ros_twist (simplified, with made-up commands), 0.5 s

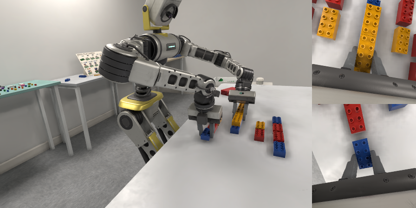R 334 -225 26, 1 26 -97, 100 -5 0, 31. L 433 -13 20, -3 -54 -84, -100 5 0, 31. Base. Camera 476 -887 373, -45 84 -31, 89 45 -7

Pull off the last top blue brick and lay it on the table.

right_twist: {linear: {x: 0.000, y: -0.001, z: -0.016}, angular: {x: 0.00, y: 0.00, z: 0.00}}
right_gripper: {position: 0.045}
left_twist: {linear: {x: 0.000, y: 0.000, z: 0.000}, angular: {x: 0.00, y: 0.00, z: 0.00}}
left_gripper: {position: 0.053}
cmd_vel: {linear: {x: 0.000, y: 0.000}, angular: {z: 0.000}}
